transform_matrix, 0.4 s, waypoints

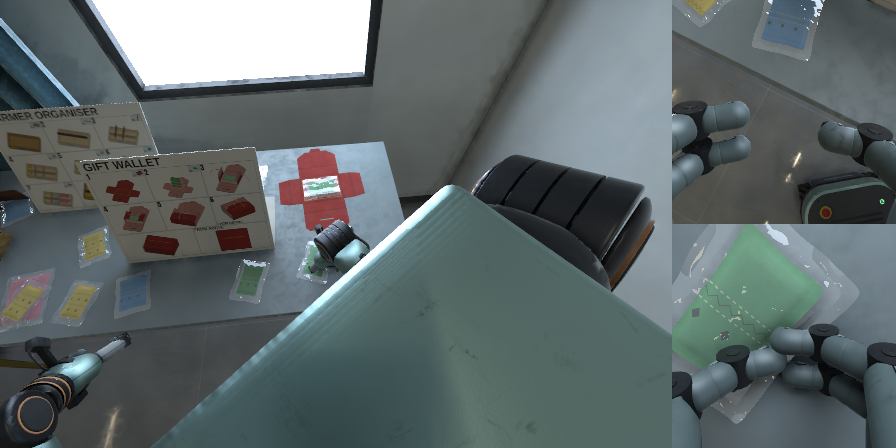R 346 -239 782, 20 -5 -98, -23 -97 1, 0, tips 0 -7 130, 12 0 131, -12 6 130. L 468 254 934, 56 -12 -82, -21 -98 0, 40, tips 0 29 130, 12 -28 131, -12 -28 131. Base. Camera 100 -44 1548, 37 -34 -86, -68 -74 0
right matrix: 0.952 -0.228 0.202 0.346 -0.222 -0.974 -0.053 -0.239 0.209 0.006 -0.978 0.782; gripper: 0.000; thumb: 0.000 -0.007 0.130; index: 0.012 0.000 0.131; middle: -0.012 0.006 0.130
left matrix: 0.800 -0.208 0.563 0.468 -0.171 -0.978 -0.118 0.254 0.575 -0.002 -0.818 0.934; gripper: 0.040; thumb: 0.000 0.029 0.130; index: 0.012 -0.028 0.131; middle: -0.012 -0.028 0.131
base: 0.000 0.000 0.000

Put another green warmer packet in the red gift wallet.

right matrix: 0.960 -0.190 0.204 0.349 -0.191 -0.981 -0.013 -0.239 0.203 -0.027 -0.979 0.787; thumb: 0.000 -0.004 0.128; index: 0.012 -0.002 0.129; middle: -0.012 0.003 0.129
left matrix: 0.800 -0.208 0.563 0.468 -0.171 -0.978 -0.118 0.253 0.576 -0.002 -0.818 0.934
